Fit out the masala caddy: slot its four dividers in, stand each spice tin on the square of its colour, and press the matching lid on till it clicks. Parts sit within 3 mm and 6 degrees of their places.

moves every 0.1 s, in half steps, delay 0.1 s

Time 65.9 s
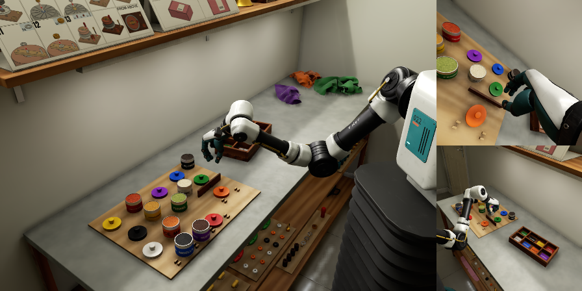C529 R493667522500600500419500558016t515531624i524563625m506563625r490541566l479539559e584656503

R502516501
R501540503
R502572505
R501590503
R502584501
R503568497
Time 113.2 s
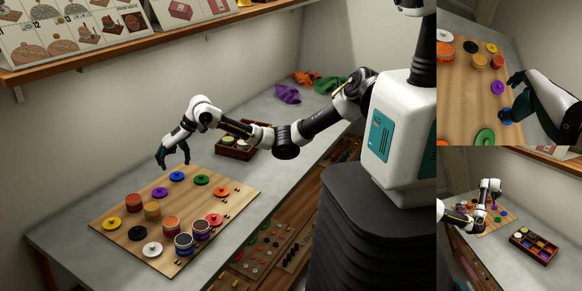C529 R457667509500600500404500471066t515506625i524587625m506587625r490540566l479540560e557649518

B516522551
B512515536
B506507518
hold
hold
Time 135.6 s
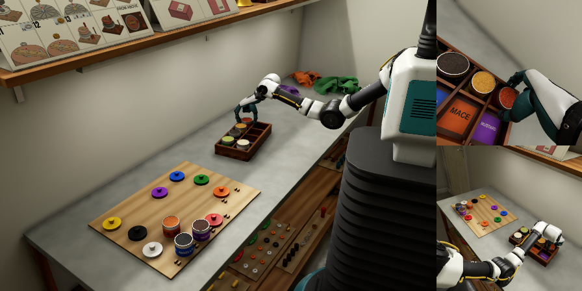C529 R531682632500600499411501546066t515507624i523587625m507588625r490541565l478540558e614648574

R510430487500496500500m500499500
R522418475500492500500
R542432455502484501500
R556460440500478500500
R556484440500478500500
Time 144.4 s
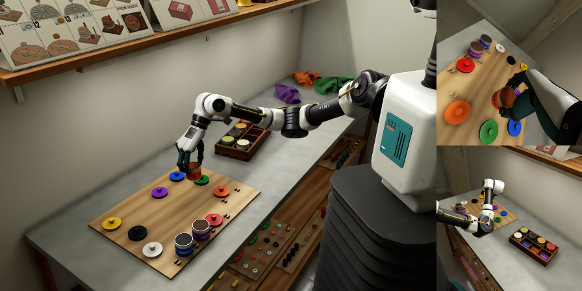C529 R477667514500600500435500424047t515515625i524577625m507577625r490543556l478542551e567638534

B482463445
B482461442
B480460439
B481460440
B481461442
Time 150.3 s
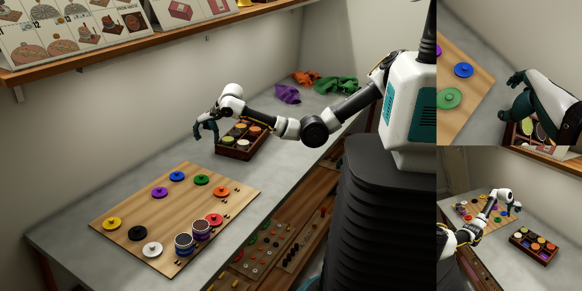C529 R487667560500600500414500551065t515507624i524587625m507587625r490540566l478539560e581642525

B499502504
B496508515
B491517531
B486525547
B482532559
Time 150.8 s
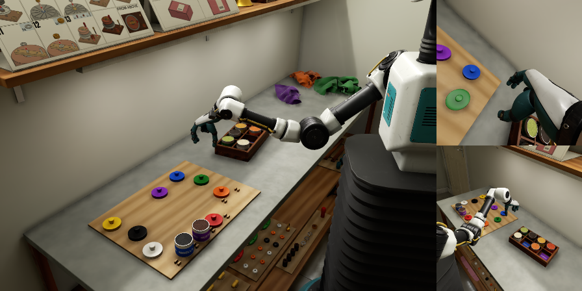C529 R484667551500600499412500547065t515507624i524587625m507587625r490540566l478539560e580642519

B479536568
B478539572
B478538571
B479536567
B482530558
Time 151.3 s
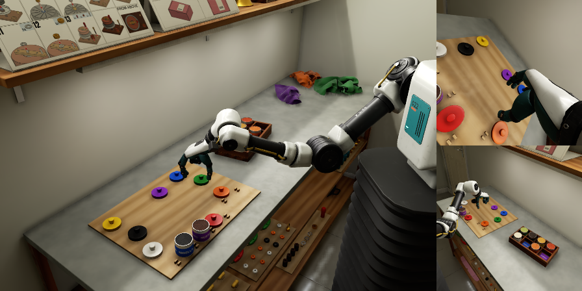C529 R480667491500600500403500524065t515507624i524587625m507587625r490540566l478539560e580642484

B486524546
B491516531
B496508515
hold
hold
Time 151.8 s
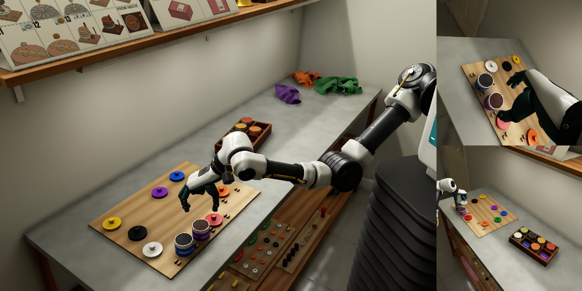C529 R485666455500600501400500510065t515507624i524587625m507587625r490540566l478539560e584642464

hold
hold
R507494494
hold
hold
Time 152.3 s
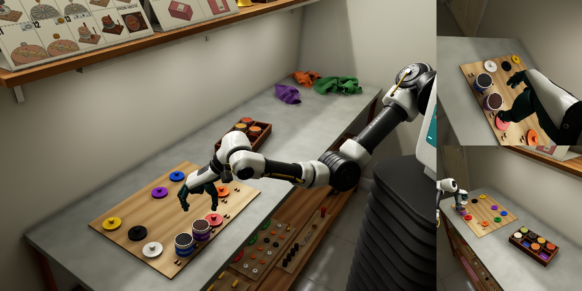C529 R484667456500600500401500510065t515507624i524587625m507587625r490540566l478539560e584642464

hold
hold
hold
R503496497
hold
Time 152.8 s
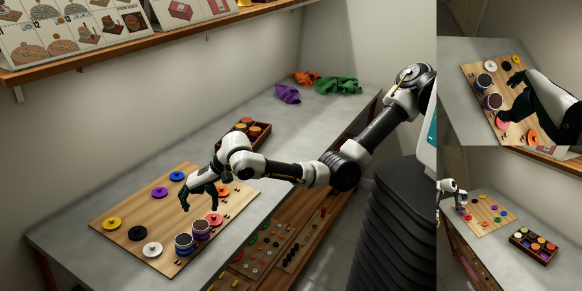C529 R484667456500600500401500510065t515507624i524587625m507587625r490540566l478539560e584642464

hold
hold
R501524498
R502554496
R502580496
R501580498
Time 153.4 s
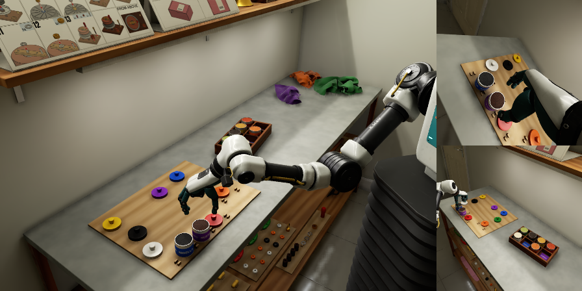C529 R484671456500600500401500510065t515507624i524587625m507587625r490540566l478539560e585643464

R501560498
R503538499
R503514499
hold
hold
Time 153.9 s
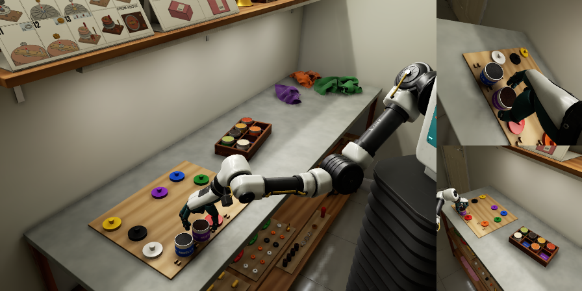C529 R484685455500600500401500510065t515507624i524587625m507587625r490540566l478539560e587646465

Rt500505500i500495500m500495500
R502496501
Ri500495500m500495500
Rt500504500i500495500m500495500
Rt500504500i500495500m500495500
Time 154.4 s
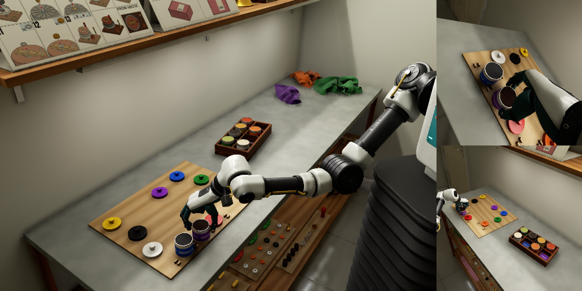C529 R484685456500600500401500510055t515511625i524582625m507582625r490540566l478539560e587646465

Rt500504500i500495500m500495500
Rt500499500i500495500m500495500
Rt500503500i500499500m500499500
Rt501510499i499497499m500498499r500500498l501501498
Rt501517498i499496499m499496499r500500497
R503492499i499494499m499494498l501500497
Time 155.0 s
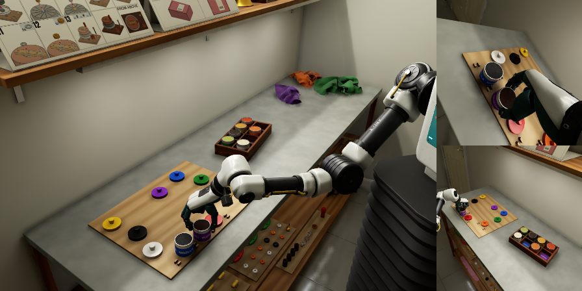C529 R484685456500600500401500510049t515513625i524578625m507577625r490540566l479539560e587646465

R503470499t501515498i499491499m500492498r500500497l501500497
R503442499r500500497
R503410503499502502500t500515498r500500497l500500498
R508398517500506500500r500500497l500500498
R518420552500518500500
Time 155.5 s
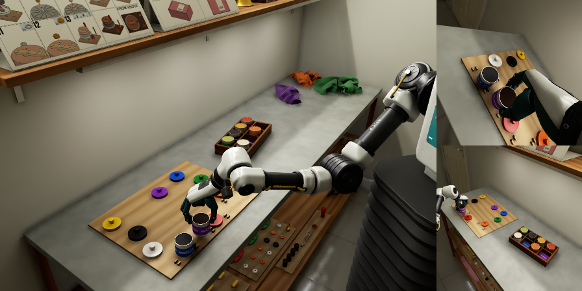C529 R484677456500600500401500511047t515515624i524577625m506577625r490540561l479539555e586644465

R530456588500530500500r500501497l500501498
R539488612500540500500
R540494617500542500500
R539496614501542498500r499501498l500501498
R537496613503540499500
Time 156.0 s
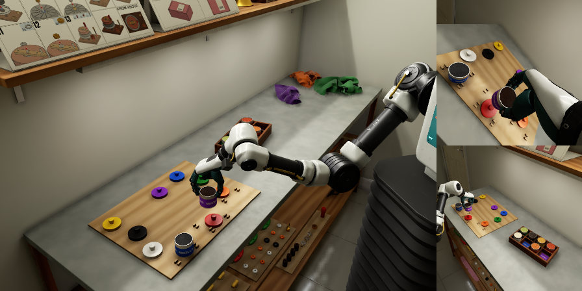C529 R490667476500600499406500534047t515515624i524577625m506577625r490541558l479540553e588649473

R537496613502540501500
R539496614500540500500t501515498r500502499
R539494614500540500500
R538496611501540498500
R533496596503534499500
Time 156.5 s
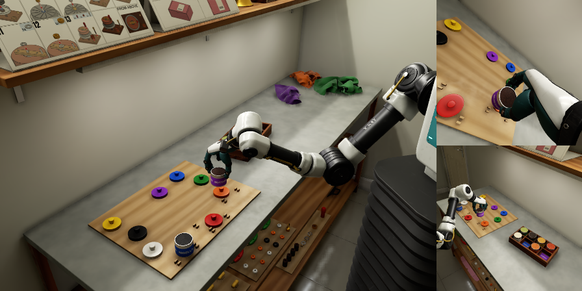C529 R499667503500600499422500563047t515515624i524577625m506577625r490543556l478541551e590654489

R526494573500526500500
R517494541500516500500
R508496517
hold
hold
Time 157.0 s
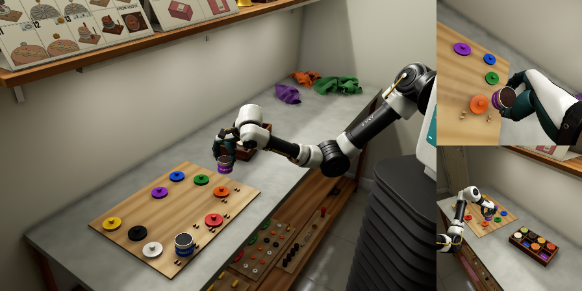C529 R504667519500600499436500577047t515515624i524577625m506577625r490543556l478541551e592654500

hold
B501498497
B502493487
B505485472
B507477456
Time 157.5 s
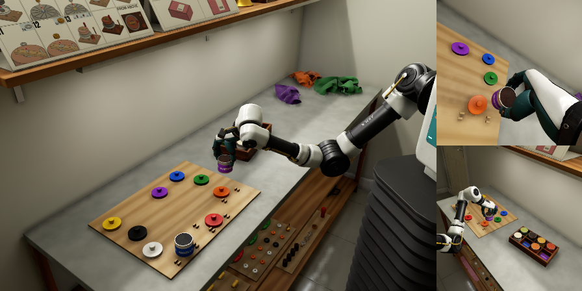C529 R504666521500600500437500577047t515515624i524577625m506577625r490543556l478541551e592654502

R500498504 B509469444
B510464434
B511460427
B511459424
B511458424
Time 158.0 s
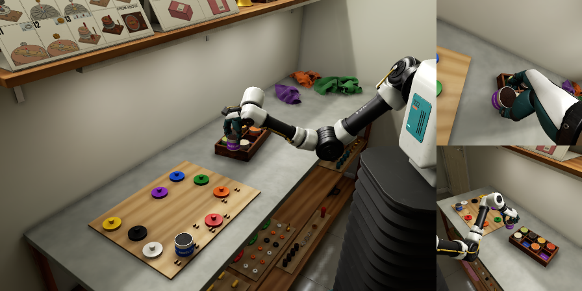C529 R515667566500600500454500589047t515515624i524577625m506577625r490543556l478541551e597654529

B510461428
B510465434
B509470443
B507476455
B505484470
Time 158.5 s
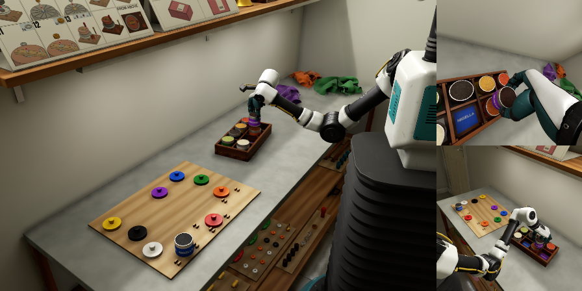C529 R541667616500600500477500597047t515515624i524577625m506577625r490543556l478541551e611654559

B502492485
hold
hold
hold
hold
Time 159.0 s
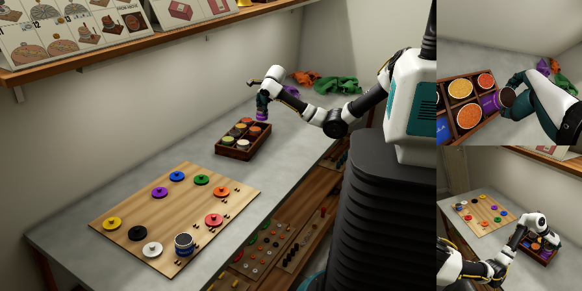C529 R548666625500600500483500598047t515515624i524577625m506577625r490543556l478541551e615654565

hold
hold
hold
hold
hold
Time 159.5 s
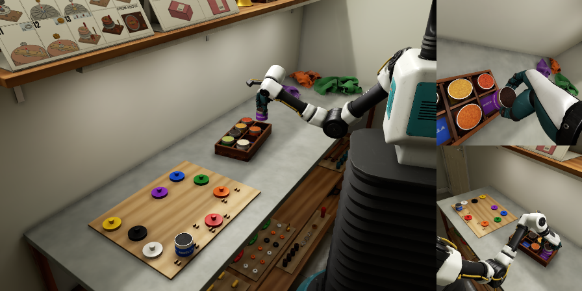C529 R548667626500600500483500598047t515515624i524577625m506577625r490543556l478541551e615654565

hold
hold
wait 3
R497514492500498500500
R493536486
R493562486500498500500
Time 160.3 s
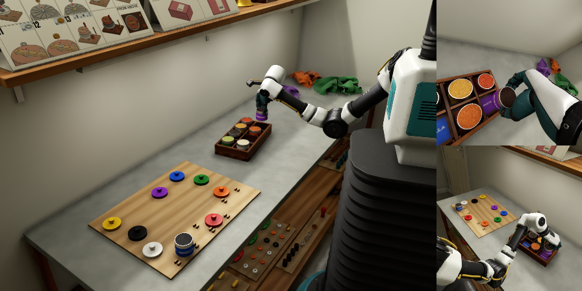C529 R548667626500600500482500598047t515515624i524577625m506577625r490543556l478541551e615654565

R497570492
R502560496
R501538498
R501514498
R501502498
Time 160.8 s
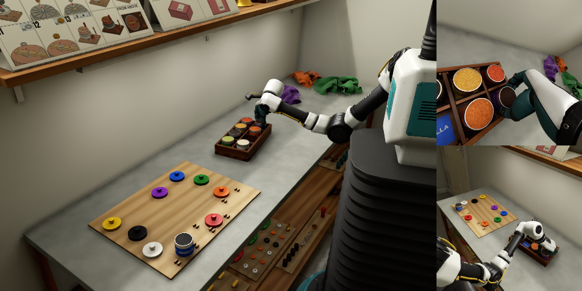C529 R547682624500600500482500598047t515515624i524577625m506577625r490543556l478541551e618658561

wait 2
Rt501508499i500496499m500496499
Rt500501500i500500501m500499500
R501496498t500498500i500502500m500502500
Rt500496500i500504500m500504500
Rt500492500i500509500m500509500r500499502l500499501
Ri500508500m500508500r500496504l501497503
Rt500496500i500505500m500506500r500499505l501498505
